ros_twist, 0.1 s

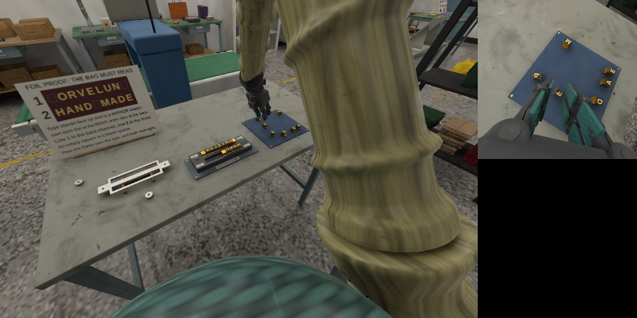R 775 -398 94, 25 -42 -87, -88 -47 -2, 25. Base. Camera 126 -28 542, 65 -25 -72, -36 -93 0

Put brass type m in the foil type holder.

twist: {linear: {x: 0.058, y: -0.156, z: -0.001}, angular: {x: -0.01, y: 0.00, z: -1.90}}
gripper: {position: 0.025}
cmd_vel: {linear: {x: 0.000, y: 0.000}, angular: {z: 0.00}}
